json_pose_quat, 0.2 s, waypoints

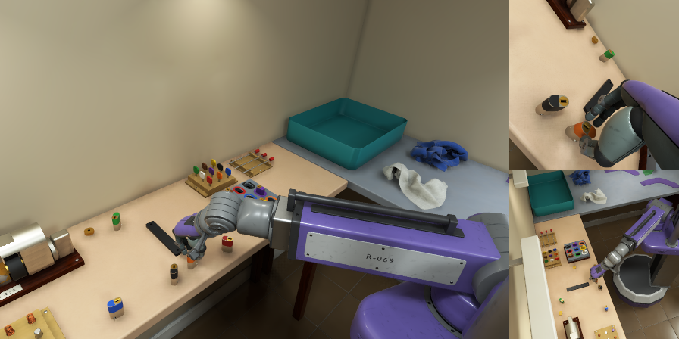R 451 442 51, 9 -15 -98, 84 54 -1, 22, tips 15 29 122, 24 66 123, 7 66 123, -8 31 78, -18 32 70. Base. Camera -134 577 684, 76 -37 -54, -39 -92 8
{"arm": {"position": [0.451, 0.442, 0.051], "rotation": [0.075, 0.475, 0.876, -0.045], "gripper": 0.022, "thumb": [0.015, 0.029, 0.122], "index": [0.024, 0.066, 0.123], "middle": [0.007, 0.066, 0.123], "ring": [-0.008, 0.031, 0.078], "little": [-0.018, 0.032, 0.070]}, "base": [0.000, 0.000, 0.000]}

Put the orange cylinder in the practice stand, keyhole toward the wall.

{"arm": {"position": [0.451, 0.442, 0.042], "rotation": [0.074, 0.479, 0.874, -0.045], "gripper": 0.015, "thumb": [0.015, 0.033, 0.122], "index": [0.024, 0.062, 0.123], "middle": [0.007, 0.061, 0.123]}}
